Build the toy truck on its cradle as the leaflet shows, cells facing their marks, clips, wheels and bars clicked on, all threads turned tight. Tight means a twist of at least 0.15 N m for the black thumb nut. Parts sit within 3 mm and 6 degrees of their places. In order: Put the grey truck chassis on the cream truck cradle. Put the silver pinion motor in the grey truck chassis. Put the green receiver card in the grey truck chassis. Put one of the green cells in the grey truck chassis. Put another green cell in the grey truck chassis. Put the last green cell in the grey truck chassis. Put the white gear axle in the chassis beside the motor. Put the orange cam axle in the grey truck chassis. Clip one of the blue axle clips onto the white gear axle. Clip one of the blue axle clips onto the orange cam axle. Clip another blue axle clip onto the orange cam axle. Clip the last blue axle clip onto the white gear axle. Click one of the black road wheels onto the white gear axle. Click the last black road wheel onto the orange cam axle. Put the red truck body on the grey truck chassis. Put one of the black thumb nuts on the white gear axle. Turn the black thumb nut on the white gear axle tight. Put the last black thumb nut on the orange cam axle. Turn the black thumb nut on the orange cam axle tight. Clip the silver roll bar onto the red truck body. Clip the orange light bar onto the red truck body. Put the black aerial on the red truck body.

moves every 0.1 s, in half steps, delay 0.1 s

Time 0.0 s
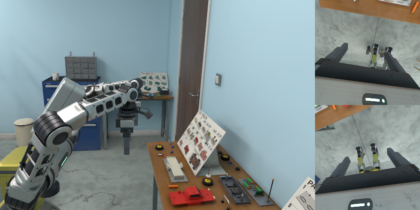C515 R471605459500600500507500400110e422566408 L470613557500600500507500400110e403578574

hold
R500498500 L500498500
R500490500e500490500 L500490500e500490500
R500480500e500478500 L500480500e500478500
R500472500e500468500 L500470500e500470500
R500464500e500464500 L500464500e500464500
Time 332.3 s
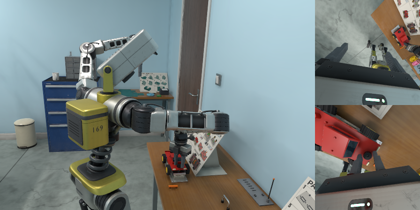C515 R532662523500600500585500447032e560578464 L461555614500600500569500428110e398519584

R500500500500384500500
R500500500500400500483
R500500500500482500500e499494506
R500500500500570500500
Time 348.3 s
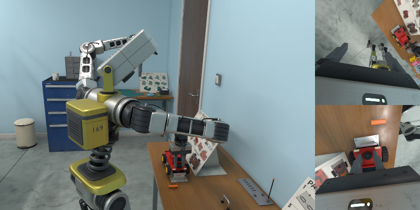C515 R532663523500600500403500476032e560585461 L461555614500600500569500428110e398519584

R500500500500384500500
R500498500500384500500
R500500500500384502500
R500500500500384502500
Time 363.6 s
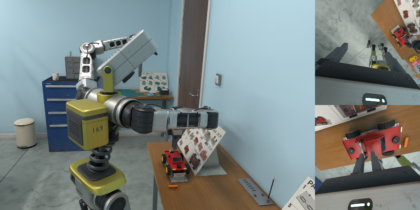C515 R526649547500600501515501401020e555580483 L461555614500600500569500428110e398519584

R494508402498504500503
R495512398
R492518399500502502500
R492526401498504502500
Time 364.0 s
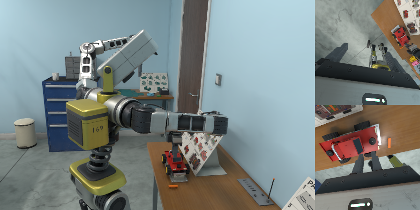C515 R525651525500600500513500401023e560580466 L461555614500600500569500428110e398519584

R495538408498504500504
R495552418
R496564437500502502500
R498570461500504502500
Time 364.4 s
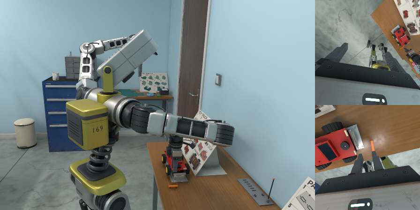C515 R524659508500600500511500401027e561583449 L461555614500600500569500428110e398519584

R499562482
R499542494e497516508
R498522498e498506510
hold
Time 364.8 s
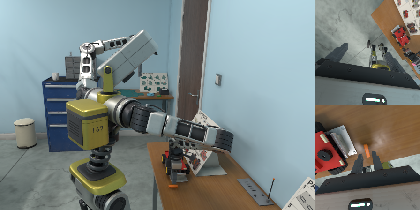C515 R524671502499600500509500400027e559589445 L461555614500600500569500428110e398519584

R500502500
hold
hold
hold
R500508500
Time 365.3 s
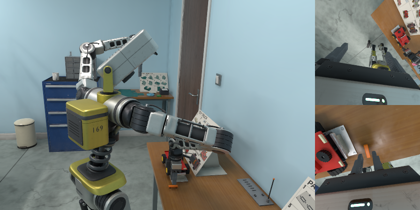C515 R524672502499600500509500400027e559589446 L461555614500600500569500428110e398519584

R500518500500500498500
R500526500
R500530502
R500526502
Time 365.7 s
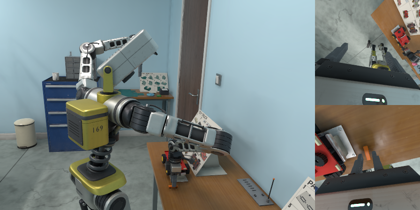C515 R524677502500600500509500400027e559591447 L461555614500600500569500428110e398519584

R500518500
hold
R500502500
R500502500498500500473
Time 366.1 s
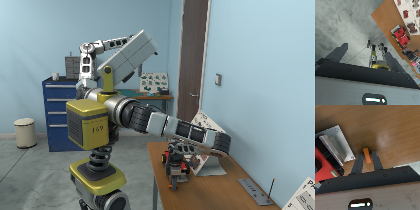C515 R524680502500600500509500400027e558593448 L461555614500600500569500428110e398519584

hold
R500500500500500500500
hold
hold
hold
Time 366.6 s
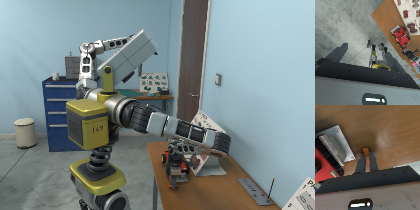C515 R524680502500600499509499400012e558593448 L461555614500600500569500428110e398519584

R500486500
R500468500
R500444500500498500500
R500424502500496500500
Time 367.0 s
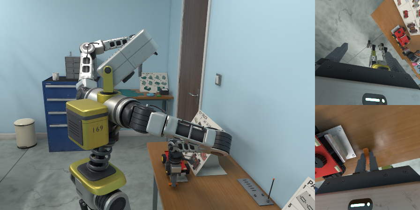C515 R524675502500600500509500400012e559591447 L461555614500600500569500428110e398519584

R501418508500496500500
R502424523500496500500
R506436548e508468538
R509448570500496500500e506474562
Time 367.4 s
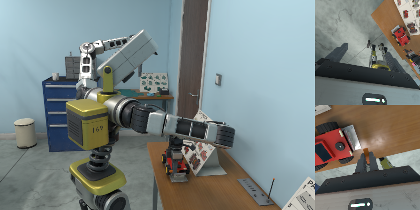C515 R524658506500600500512500401012e560584446 L461555613500600500569500428110e398519584

R510462585e502484573
R511472593500498500500e497488581
R512482597500498500500
R511488595502498500500
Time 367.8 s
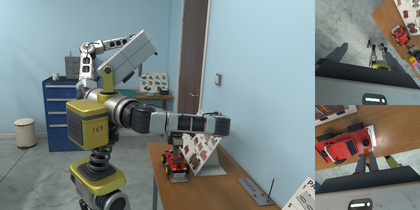C515 R526650525500600499514499401012e561579461 L461555614500600500569500428110e398519584

R509496583502498500500
R509502566502498500500
R505508541502498500500
R503512519
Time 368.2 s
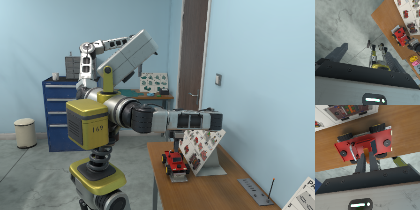C515 R528650542500600500516500401012e557580476 L461555614500600500569500428110e398519584

R501508506500498498500
hold
hold
hold
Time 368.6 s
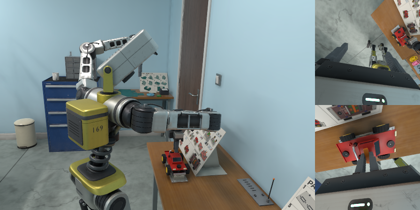C515 R528651543500600500517500401012e556581479 L461555614500600500569500428110e398519584

hold
R500506500
R500510500
R500510500
R500510500
hold
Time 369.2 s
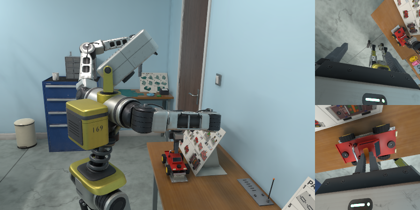C515 R529652543501600500517500401012e556581479 L461555614500600500569500428110e398519584

hold
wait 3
R500502500
R500506500
R500510500
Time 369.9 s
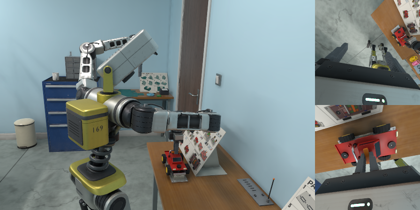C515 R529653543500600500517500401012e556582479 L461555614500600500569500428110e398519584

R500510500
R500510500
R500510500
R500514500
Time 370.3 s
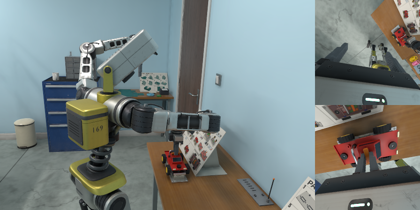C515 R529655543501600500517500401012e556583479 L461555614500600500569500428110e398519584

R500518500
R500520500500500502500
R502502500500500500500
R500500500500500500500
